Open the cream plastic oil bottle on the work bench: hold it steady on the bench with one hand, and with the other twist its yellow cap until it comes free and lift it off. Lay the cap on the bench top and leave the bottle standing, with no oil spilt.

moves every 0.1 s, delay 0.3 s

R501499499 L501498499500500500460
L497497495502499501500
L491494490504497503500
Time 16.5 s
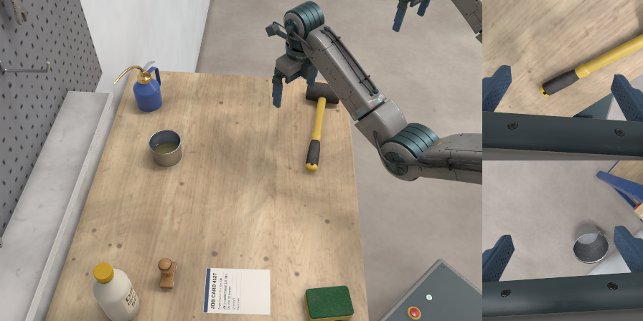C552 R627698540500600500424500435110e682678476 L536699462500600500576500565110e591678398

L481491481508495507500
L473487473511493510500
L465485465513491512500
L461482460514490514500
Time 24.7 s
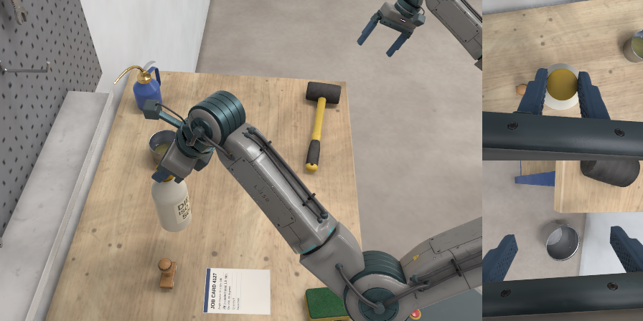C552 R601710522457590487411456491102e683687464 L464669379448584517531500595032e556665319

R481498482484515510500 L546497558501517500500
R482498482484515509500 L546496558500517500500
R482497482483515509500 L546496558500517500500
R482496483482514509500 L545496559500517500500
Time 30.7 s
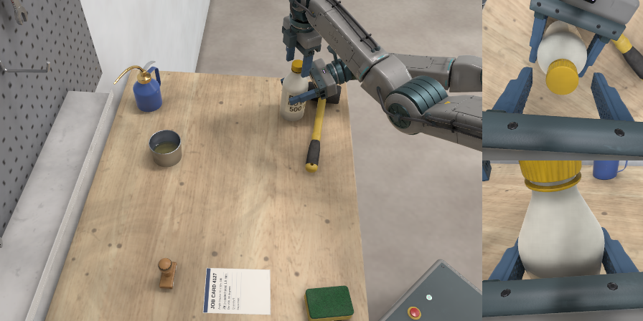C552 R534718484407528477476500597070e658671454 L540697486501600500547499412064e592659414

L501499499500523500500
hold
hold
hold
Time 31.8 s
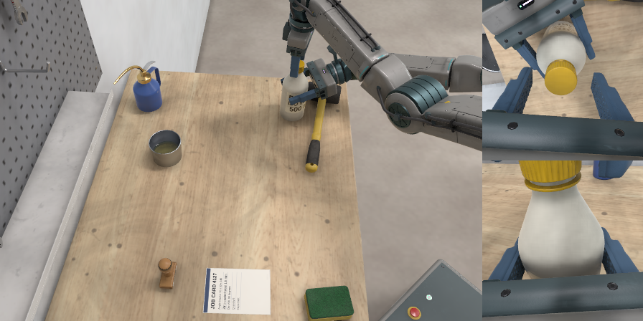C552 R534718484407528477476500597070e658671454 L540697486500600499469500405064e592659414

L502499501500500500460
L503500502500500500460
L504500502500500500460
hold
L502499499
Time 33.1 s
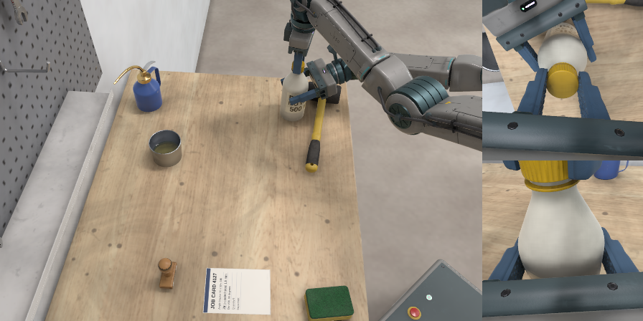C552 R534718484407528475474500597070e658671454 L541697486501600500474500403032e593660414

L501498499500429500500
L501498499500430500500
L501498499500430500500
L501498499500431500500
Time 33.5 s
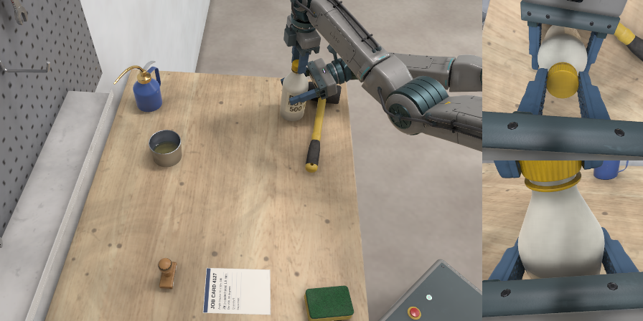C552 R534718484407528476475500597070e658671454 L541697486500600500541500409032e593660414

L501498499500431500500
L501498499499431500500
L501498499499430500500
L502498499500430500500
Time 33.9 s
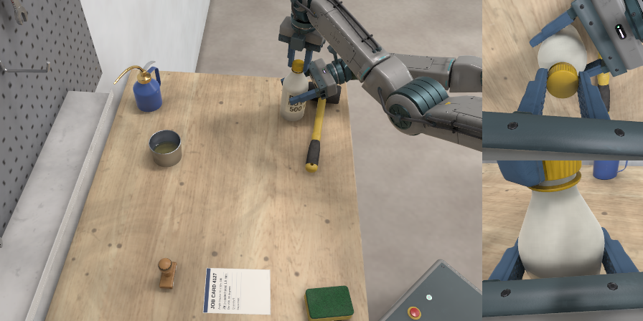C552 R534718484407528477475500597070e659671453 L541697486500600501594500467032e593660414

L502498498500430500500
L502498498500431500500
L502498499500431499500
L502498499500431499500
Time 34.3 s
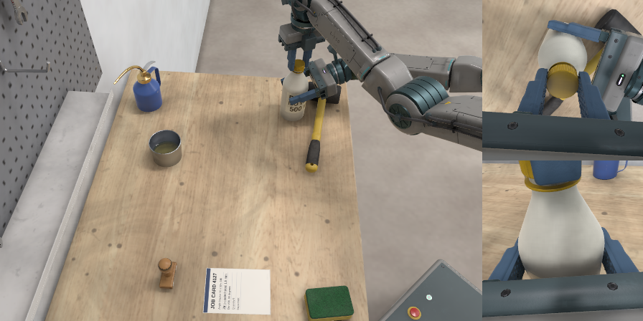C552 R534718484407528476476500597070e659671453 L540697486500600501589500546032e593660414

L502498499500430499500
L502498499500430499500
L502498499500431500500
L502498499500431500500
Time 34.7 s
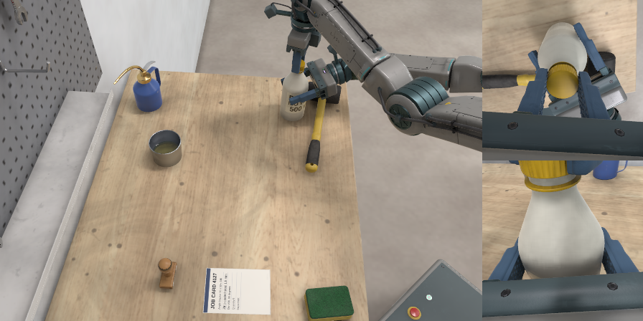C552 R534718484407528477476500597070e659671453 L540697486499600500528500596032e593660414

L503498499500431500500
L502498499500430500500
L502498500500430500500
L502498500500431500500
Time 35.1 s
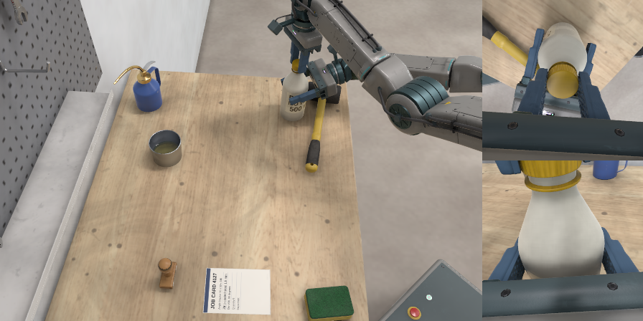C552 R534718485407528477476500597070e659671453 L540697486499600500449500586032e593660414

L502498500501432500500
R502498498 L502498500501435500500
L502498499501442500500
L501495499500461500500
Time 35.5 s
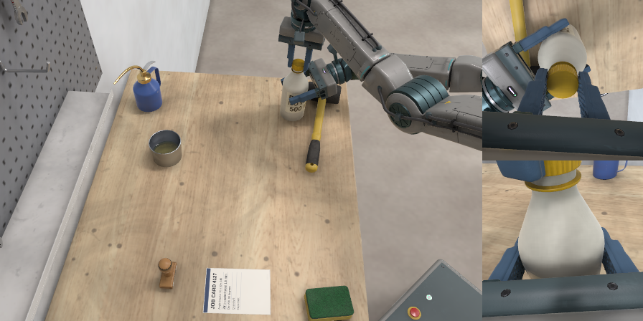C552 R534718485407528477476500597070e658671453 L540696486500600499403500522032e593659414

L501492500500480500500
L501486500
L501483499
L501486499
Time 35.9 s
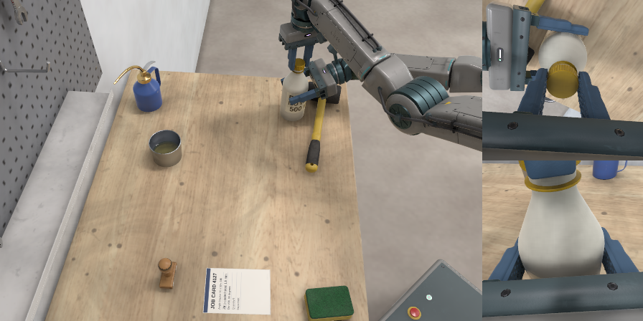C552 R534718485407528477476500597070e659671453 L541696486500600500407500462032e593660414

hold
hold
L501498499
hold
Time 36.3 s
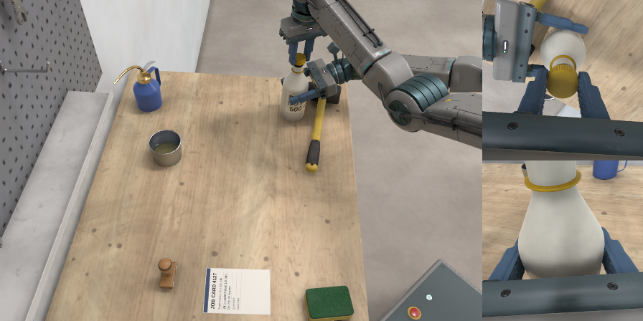C552 R534718485407528477476500597070e658671453 L541691486500600500408500460032e592658414

hold
R502498498500500500540 L498498494503500503500
L494497487505502506500
L488497475507506508500
L484497465508511510500
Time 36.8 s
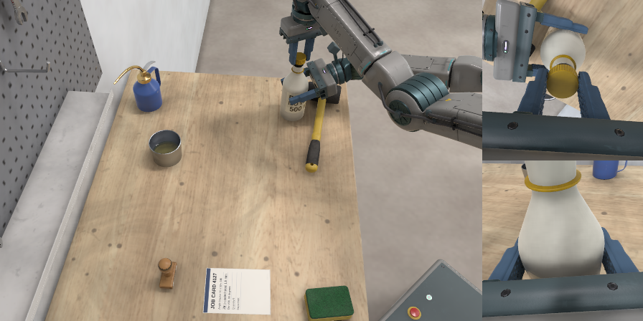C552 R534718485407528477476500597070e658671453 L541691486500600500408500460032e592658414

L482497459506517509500
R504496498 L484498459504521508500
R513494501500499500500 L486499462501523507500
R525492504500498500500 L488502466499524506500
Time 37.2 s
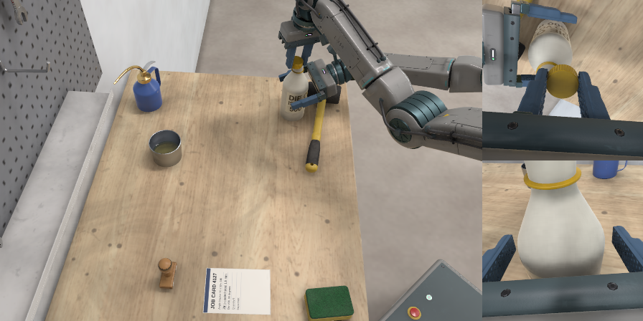C552 R534718485407528477476500597110e658671453 L537690480492599507406495465032e594668408

R540489509500496500500 L489504469497524505500
R551484512500495501500 L490505471496524504500
R558478516500494501500 L492507472496524503500
R559472518500493500500 L492509473496524502500
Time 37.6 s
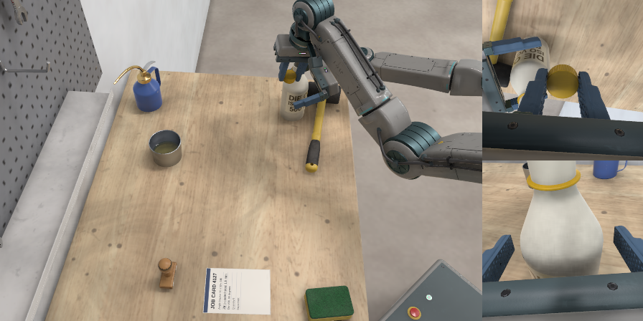C552 R536718485407528476475500597110e661676451 L532691466486598513401487490032e592678398

R551465517500494500500 L493513475495524501500
R540462515500495500500 L492516477495524501500
R526464510 L494522480494524500500
R514470506500498501500 L495525483494524500500
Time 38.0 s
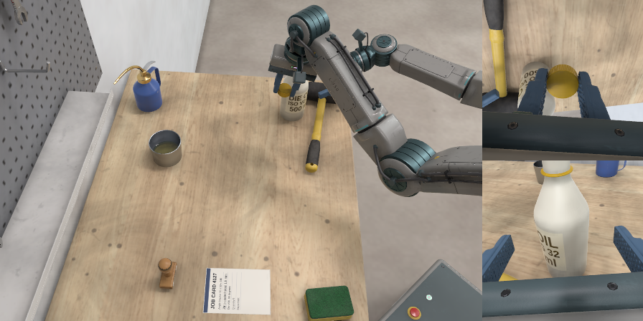C552 R554712491409528470469500595110e673689448 L529693457486598513403483519032e590683390

R506480501 L497529487494524499500
L498533489494523498500
L500539491493523497500
L502546493493522496500
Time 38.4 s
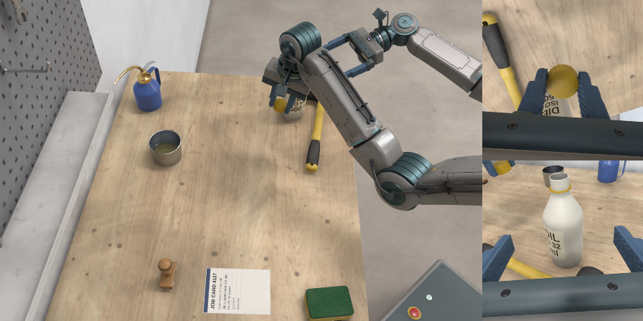C552 R564700495410528467465500594110e679692450 L526700450489599510412485546032e588686384

L503555495493517495500
L503560497494511495500
L502559498
L502551499
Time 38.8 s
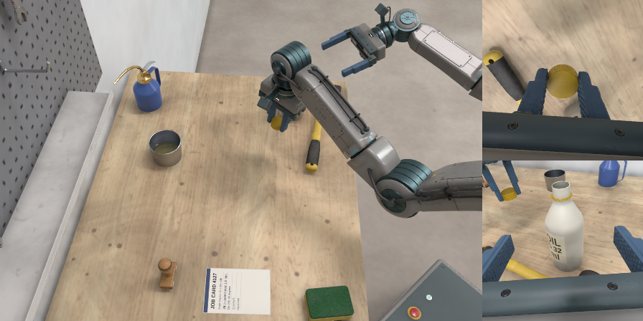C552 R564698495410528466465500594110e679692451 L525711447494600506426491567032e588687381

L501538499500501500500
L501526499
R502498500 L501513499
hold
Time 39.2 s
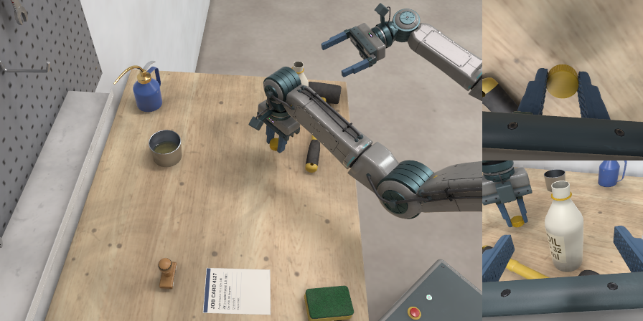C552 R564698495410528466465500594110e679692451 L526734446500600499435500576032e589688381

hold
hold
hold
hold
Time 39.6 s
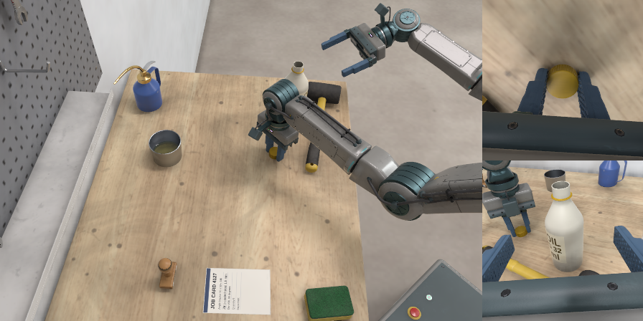C552 R564698495410528466465500594110e679692451 L526741446500600500435500576032e590689381

hold
R502497499
R503497499
hold
R502498499
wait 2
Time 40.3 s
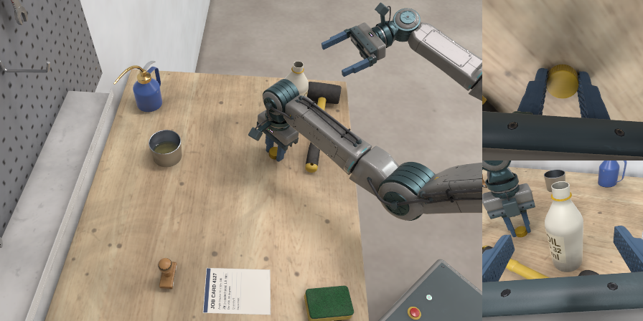C552 R565698495410528466465500594110e679692451 L526741446500600500435500576032e590689381

L501499499500500500538
hold
hold
hold
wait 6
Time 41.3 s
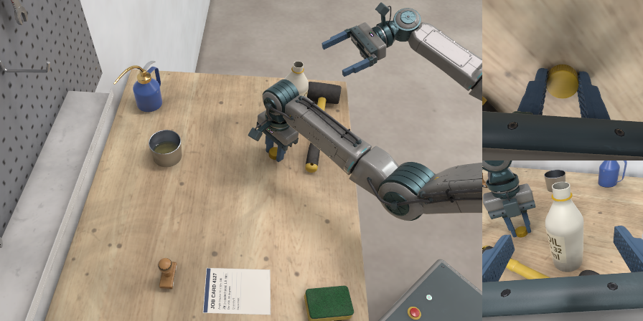C552 R565697495410528466465500594110e679692451 L526741446500600500435500576034e590689381

L501493500
L501483500
L501472500501503501500
L501462500501508503500
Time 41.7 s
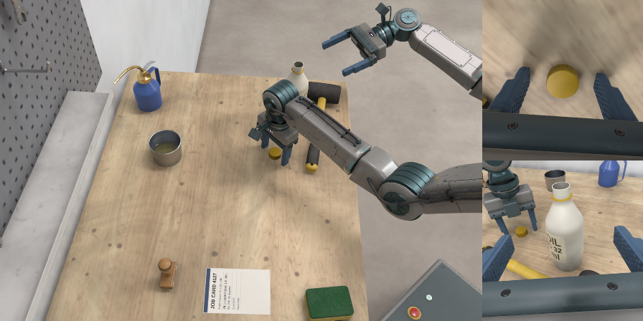C552 R565697495410528466465500594110e679692451 L526741446500600500435500576070e590689381

L501460501502514504500
L501463501502519506500
L501469502502521507500
L500474502502522507500
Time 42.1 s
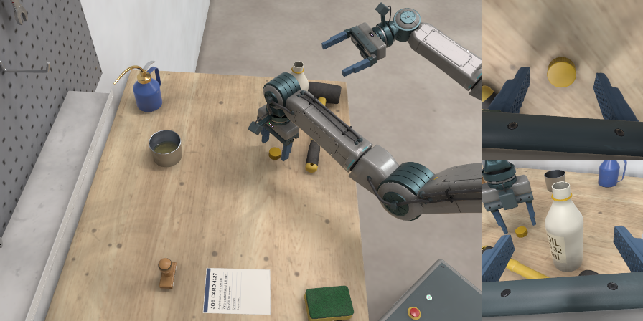C552 R565697495410528466465500594110e679692451 L526734446499600500438499578070e590689381

L500477502503523507500
L500479502503523507500
L500480502503523507500
L500480503503522508500
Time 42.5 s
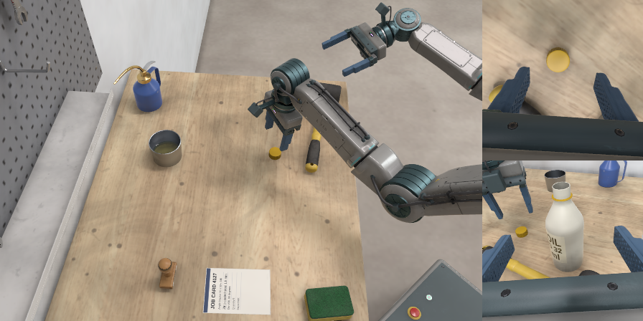C552 R565697495410528466465500594110e679692451 L526724446493600503455494589070e591690380

L501481503503522508500
L501482503503522507500
L502482503502523507500
L501482503502523507500
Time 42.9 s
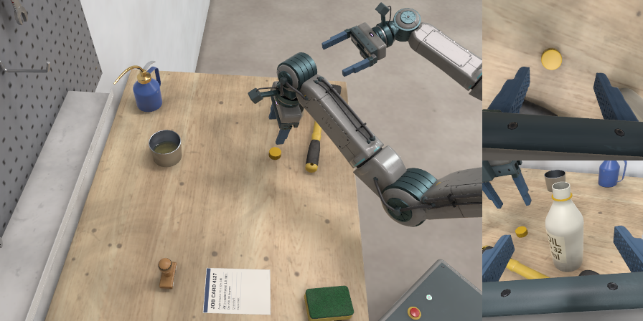C552 R565697495410528466465500594110e679692451 L525716447485598510484487598070e592692379

L502483503503523508500
L502483503503522507500
L502483504503522507500
L502483504503522507500
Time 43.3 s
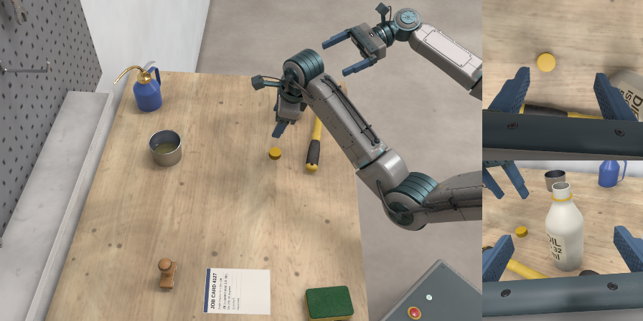C552 R565697495410528466465500594110e679692451 L525711448481597517508484598070e592693377

L502483504503523507500
L503483504503523508500
L503483505503523508500
L504483506503522508500
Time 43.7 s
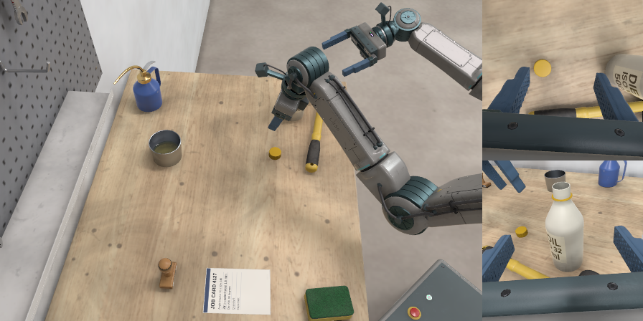C552 R565697495410528466465500594110e679692451 L525705450478594526538483591070e592693375

L504482506503522507500
L504482507503523507500
L505481507503523507500
L505482508503523507500
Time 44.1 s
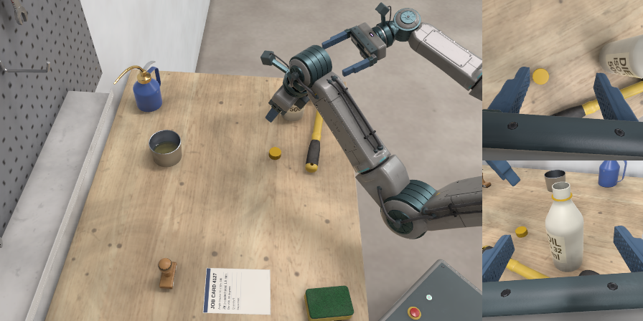C552 R565697495410528466465500594110e679692451 L526700452478591535563485577070e591694373

L506481510503522507500
L508481512503522507500
L510480516503522508500
L512480520503523508500
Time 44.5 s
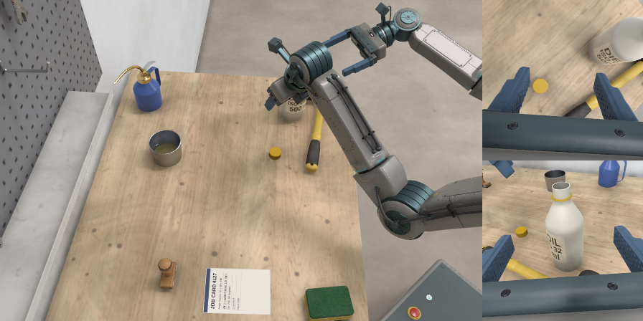C552 R565697495410528466465500594110e679692451 L527694454481588544582489556070e589693372

L517482529502521507500
L523485541502515505500
L527491551501509503500
L528498553
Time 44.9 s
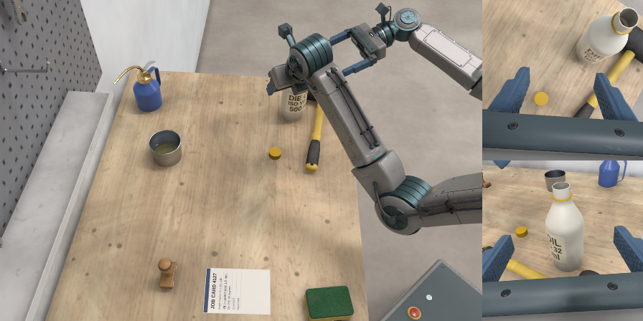C552 R565697495410528466465500594110e679692451 L529688459486585551594496533070e587691374

L525505546
L519509534
L512508521
hold
